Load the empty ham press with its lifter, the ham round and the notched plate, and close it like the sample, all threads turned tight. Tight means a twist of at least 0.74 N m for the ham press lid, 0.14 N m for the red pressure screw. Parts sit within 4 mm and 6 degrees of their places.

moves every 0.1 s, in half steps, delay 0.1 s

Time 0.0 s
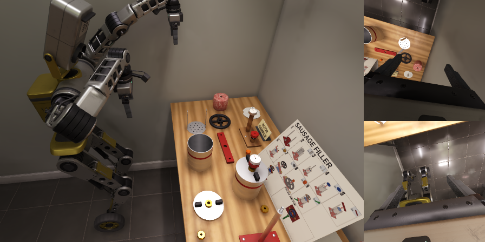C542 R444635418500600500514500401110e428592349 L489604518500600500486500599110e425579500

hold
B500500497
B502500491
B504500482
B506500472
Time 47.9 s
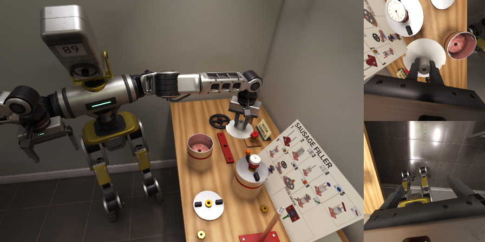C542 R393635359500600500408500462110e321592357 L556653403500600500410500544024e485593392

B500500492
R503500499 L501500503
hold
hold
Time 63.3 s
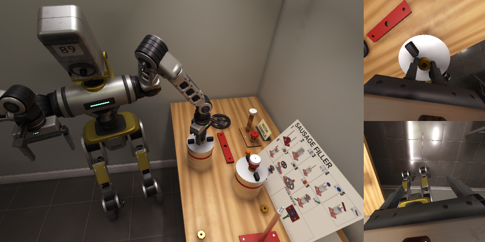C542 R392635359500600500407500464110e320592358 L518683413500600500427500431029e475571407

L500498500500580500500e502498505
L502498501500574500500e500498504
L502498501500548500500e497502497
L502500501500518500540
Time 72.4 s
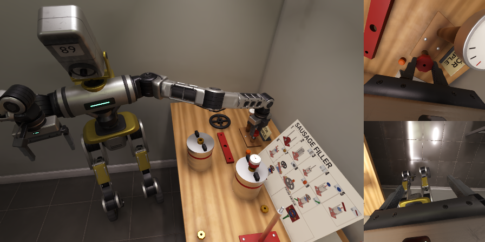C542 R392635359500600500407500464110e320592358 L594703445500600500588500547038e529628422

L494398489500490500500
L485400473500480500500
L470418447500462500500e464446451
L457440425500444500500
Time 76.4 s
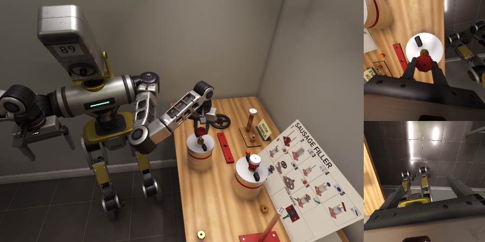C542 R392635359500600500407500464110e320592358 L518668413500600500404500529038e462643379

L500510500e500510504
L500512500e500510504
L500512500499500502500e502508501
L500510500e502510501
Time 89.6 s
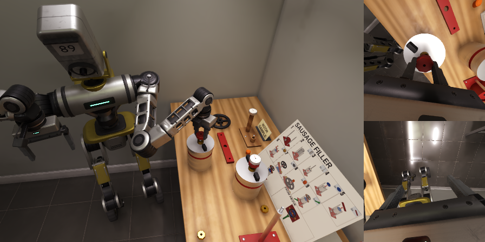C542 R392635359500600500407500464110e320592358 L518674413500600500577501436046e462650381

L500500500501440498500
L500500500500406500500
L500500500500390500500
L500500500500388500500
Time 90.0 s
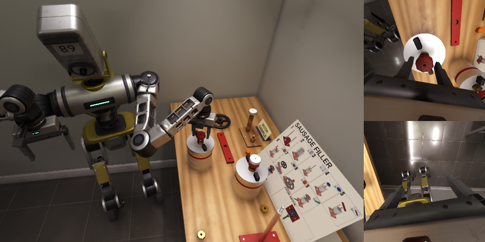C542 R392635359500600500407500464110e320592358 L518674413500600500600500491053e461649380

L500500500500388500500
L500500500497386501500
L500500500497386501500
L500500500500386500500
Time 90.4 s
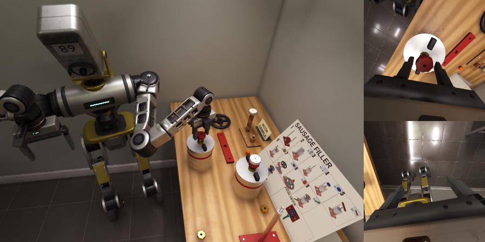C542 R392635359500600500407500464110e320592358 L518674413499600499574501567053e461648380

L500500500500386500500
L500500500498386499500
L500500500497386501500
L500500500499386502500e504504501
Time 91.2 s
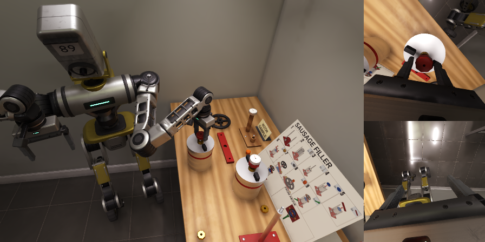C542 R391635359500600500407500464110e320591358 L518674413501600499426501567053e461648380

L502500501500386500500
L500500500499388502500e502506501
L500500500497388501500
L500500500500386500500
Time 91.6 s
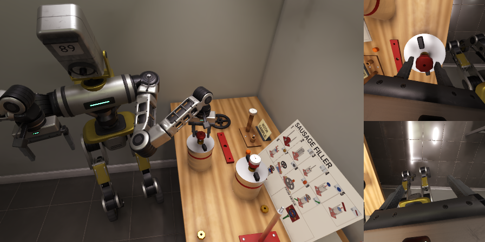C542 R391635359500600500407500464110e320591358 L518674413501600499400501501053e461649380

L500500500500386500500e497504501
L500500500500386500500
L502500501498386499500
L500500500498386499500
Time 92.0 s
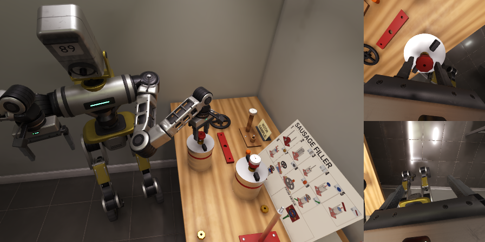C542 R392635359500600500407500464110e320592358 L518674413501600500432501426053e461650381

L500500500497386501500e502504501
L500500500499394502500
L500500500500432500500
L500500500500476500473
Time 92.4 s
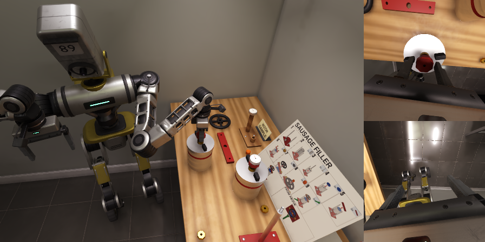C542 R392635359500600500407500464110e320591358 L518674413501600501506500400053e461650381

L500500500500506500500
L500500500500522500500
L500500500500556500500
L500500500500588500500
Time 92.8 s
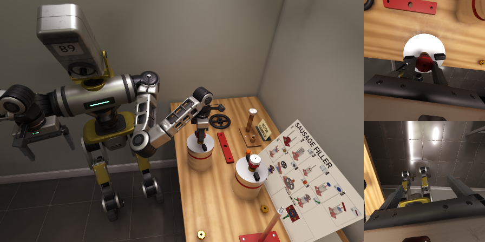C542 R392635359500600500407500464110e320591358 L518674413501600500488500401038e461650381

L500500500500602500500
L500500500501604498500
L500500500501606498500
L500500500503606499500e498498499
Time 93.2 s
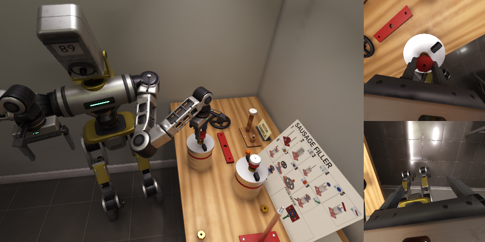C542 R392635359500600500407500464110e320591358 L518674413501600499423500436038e461650381

L500500500503606499500
L500500500501606498500
L500500500501606498500
L500500500501606496500e496498500
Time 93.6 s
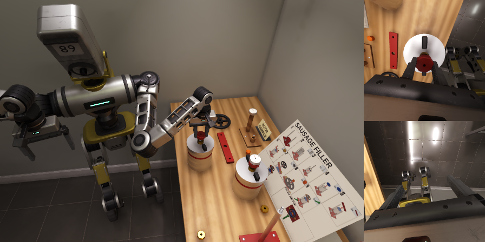C542 R392635359500600500407500464110e320592358 L518674413500600499400500509038e462650381

L500500500501606496500
L500500500501606498500
L500500500499606497500e498496499
L500500500499606497500
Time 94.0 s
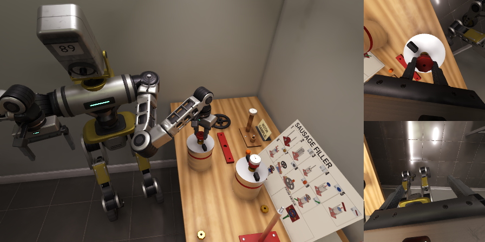C542 R392635359500600500407500464110e320591358 L518674413500600499428500569038e462650381

L500500500499606497500
L500500500499606497500
L500500500499606497500e496498499
L500500500499606497500
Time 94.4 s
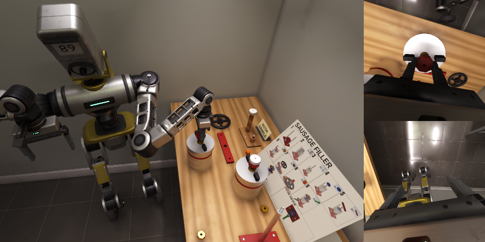C542 R392635359500600500407500464110e320591358 L518674413499600499507501600038e462649381

L500500500501606498500
L500500500501604498500
L500500500501604498500e498498499
L500500500501606498500
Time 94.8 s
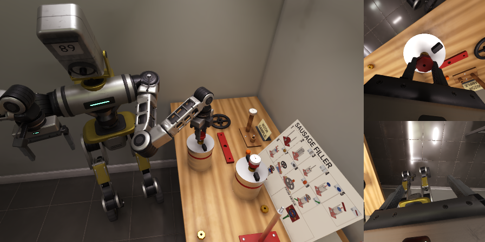C542 R392635359500600500407500464110e320591358 L518674413499600500567501574038e462650381

L500500500501606498500
L500500500501606498500
L500500500501606498500
L500500500501606498500
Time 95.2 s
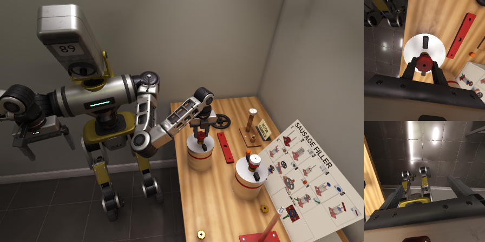C542 R392635359500600500407500464110e320592358 L518674413499600500600501505038e462650381

L500500500501606498500
L500500500499600497500
L500500500499564497500
hold
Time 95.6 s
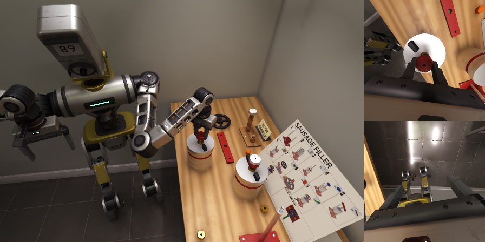C542 R392635359500600500407500464110e320592358 L518674413499600501578501438038e462651381

hold
hold
L500500500499492497515
L500500500499476497500
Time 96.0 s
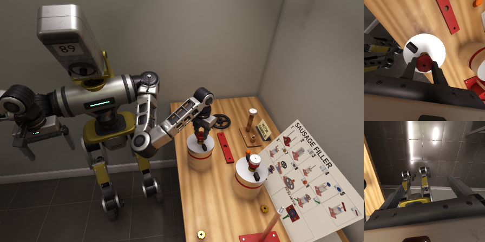C542 R392635359500600500407500464110e320592358 L518674413500600501576501435038e462651381

L500500500498440499500
L500500500498406499500
L500500500500390500500
L500500500499388502500
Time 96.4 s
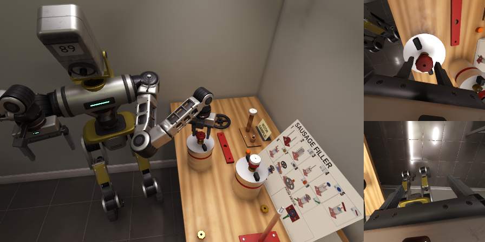C542 R392635359500600500407500464110e320592358 L518674413500600500598500480053e461650381

L500500500497386501500
L500500500498386499500
L500500500500386500500
L500500500499386502500
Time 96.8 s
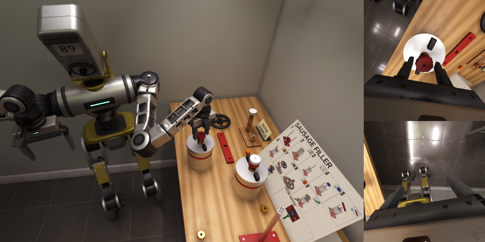C542 R391635359500600500407500464110e320592358 L518674413500600499574500567053e461649380

L500500500499386502500
L500500500498386499500
L501500498498388499500e499504502
L501500498497388501500
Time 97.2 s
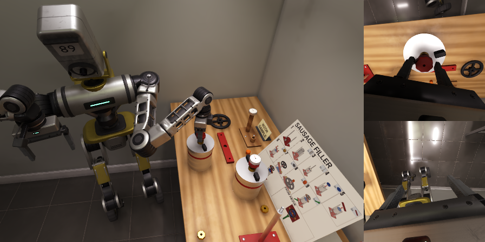C542 R391635359500600500407500464110e320592358 L518674413501600499501501600053e461649380

L502500501499386502500
L500500500499386502500e500504500
L500500500500386500500
L500500500498386499500e499510504
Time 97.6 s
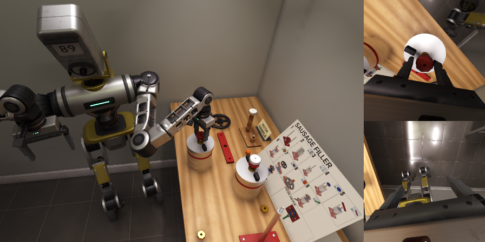C542 R391635359500600500407500464110e320592358 L518674413501600499426501568053e461649380

L499500502498386499500
L501502503499386502500
L500500500499386502500e500504500
L500500500498386499500
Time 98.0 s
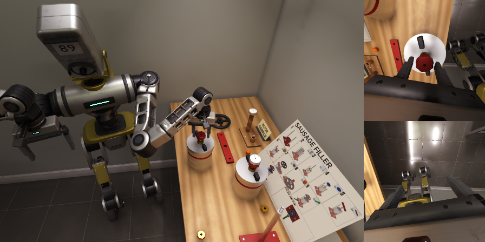C542 R392635359500600500407500464110e320591358 L518674413501600500400501491053e461650381

L500500500498386499500
L500500500498386499500
L500500500499386502500e502504501
L500500500499388502500
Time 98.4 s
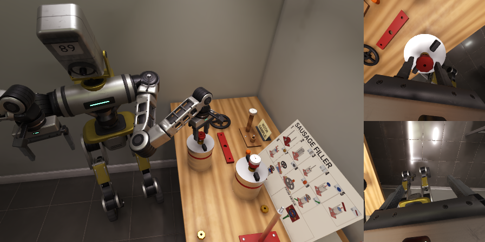C542 R391635359500600500407500464110e320591358 L518674413501600500440501420053e461650381

L500500500500388500500
L500500500500394500500
L500500500498432499500
L500500500500476500473
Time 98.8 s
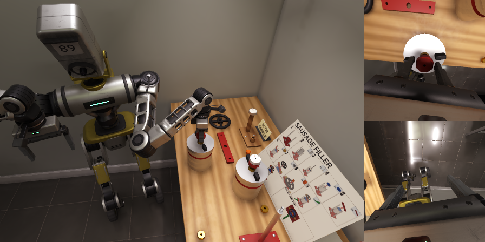C542 R391635359500600500407500464110e320591358 L518674413501600501505500400053e461650381

L500500500500504500500
L500500500500522500500
L500500500500558500500
L502500501503594499500
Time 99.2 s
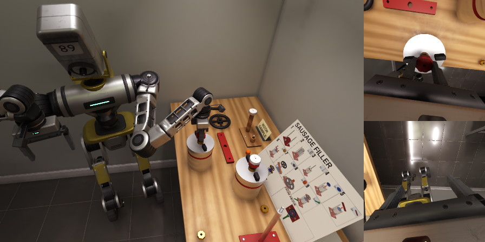C542 R392635359500600500407500464110e320591358 L518674413501600500487501401038e461650381

L501500503503610499500
L501500503503614499500
L501500503503614499500
L501500503503614499500
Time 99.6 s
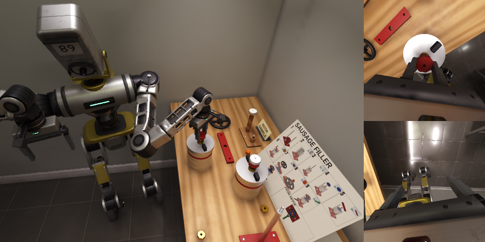C542 R392635359500600500407500464110e320591358 L518674413501600499418500442038e461650381

L502500501503614499500
L502500501503614497500e496498499
L502500501501614496500
L502500501501614496500
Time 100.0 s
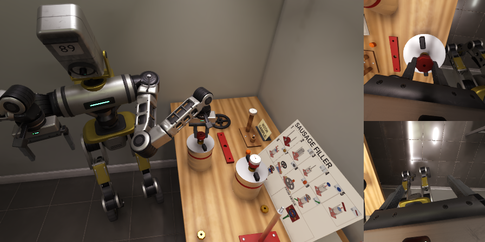C542 R391635359500600500407500464110e320592358 L518674413500600499402500521038e462650381

L502500501501614496500e496498500
L502500501501614496500
L502500501501614496500
L502500501499614497500e499498497
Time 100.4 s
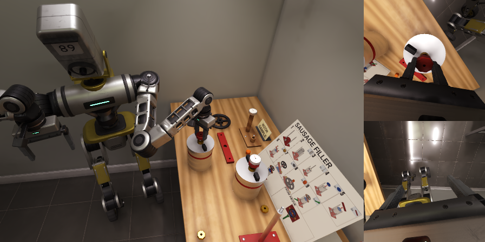C542 R391635359500600500407500464110e320591358 L518674413500600499450501587038e462650381

L502500501499614497500
L500500500501614498500
L500500500501614498500e498496499
L500500500501614498500
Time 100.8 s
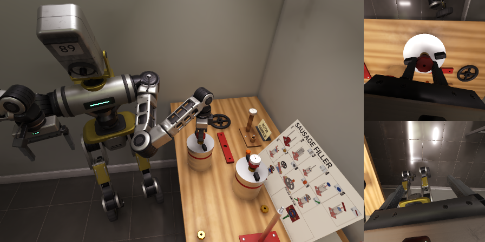C542 R392635359500600500407500464110e320592358 L518675413499600499531501595038e462650381

L500500500501614498500
L502500501501614498500
L500500500501614498500
L500500500501614498500
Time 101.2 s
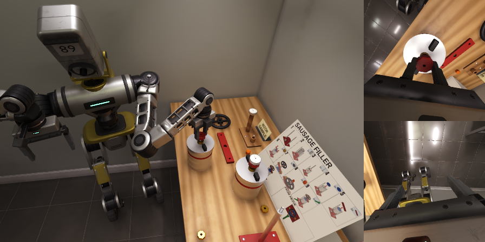C542 R392635359500600500407500464110e320592358 L518675413499600500591501541038e462650381

L500500500499614497500
L500500500499614497500e494498500
L500500500501614498500
L500500500501606498500
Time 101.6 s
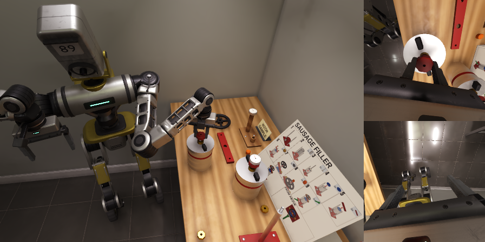C542 R392635359500600500407500464110e320591358 L518675413499600501592501460038e462650381

L500500500499568497500
L500500500499526497500
hold
hold
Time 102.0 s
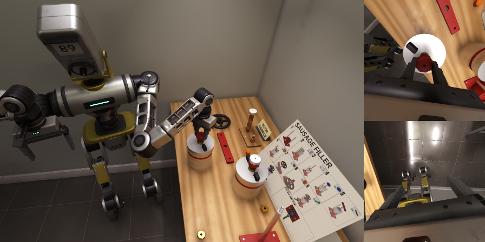C542 R392635359500600500407500464110e320591358 L518675413499600501576501435038e462651381

L500500500499490497515
L500500500499476497500
L500500500498442499500
L500500500498408499500
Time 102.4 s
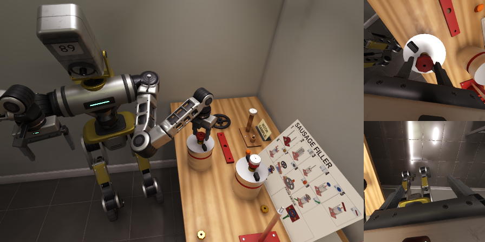C542 R391635359500600500407500464110e320591358 L518675413500600500588500452053e461650381

L500500500498390499500
L500500500500386500500
L500500500499386502500
L501500498497386501500
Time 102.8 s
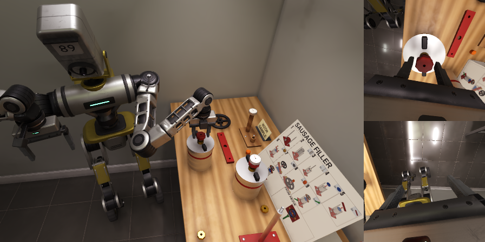C542 R392635359500600500407500464110e320591358 L518675413500600500595500531053e461649381

L501500498498386499500
L500500500498386499500e501506503
L500500500497386501500
L500500500497386501500
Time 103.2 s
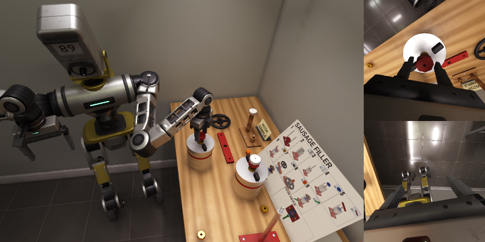C542 R392635359500600500407500464110e320591358 L518675413501600499541501591053e461649381

L500500500499386502500e500502500
L500500500499386502500
L502500501498386499500e501508503
L500500500498388499500
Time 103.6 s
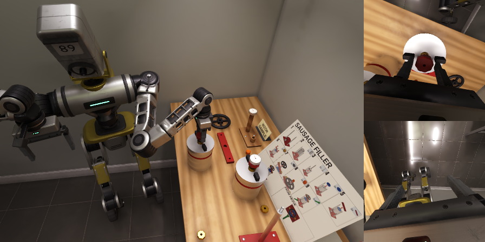C542 R392635359500600500407500464110e320591358 L518675413501600499469501595053e461650381

L500500500497388501500
L500500500497386501500e502502501
L502500501499386502500
L502500501500386500500
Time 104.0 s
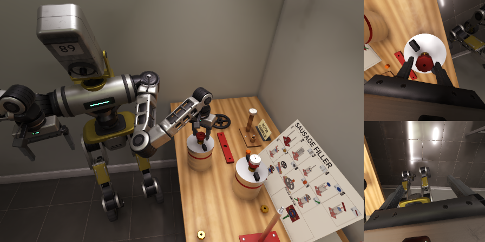C542 R392635359500600500407500464110e320592358 L518675413501600499405502532053e461650381

L500498500498386499500e499504502
L498500499498386499500
L500500500497386501500
L500500500499386502500e502502501
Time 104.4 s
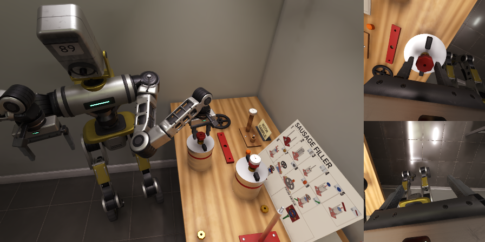C542 R392635359500600500407500464110e320592358 L518675413502600500408502460053e461651381

L499500502499386502500
L500500500500386500500
L500500500498386499500
L500500500498394499500e500502500
